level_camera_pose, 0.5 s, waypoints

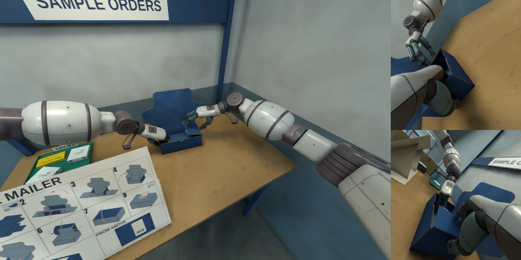R 3 464 596, -43 88 17, -90 -43 -6, 57, tips 21 21 153, 30 101 155, 6 95 154. L -203 542 525, -8 94 34, -97 0 -25, 3, tips 21 -49 152, 30 -73 152, 6 -72 153. Base. Head 3 40. Camera 567, 0 64 77, 100 0 0
R501616399457588517410457494057t500500500i500500500m500500500 L449636381492594534403500475003t500500500i500500500m500500500 B500500500 E500500

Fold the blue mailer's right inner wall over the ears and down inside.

R501624398476594525404482478054i500494500 L449637381491594533403500475000t503473488i499513495m500508497
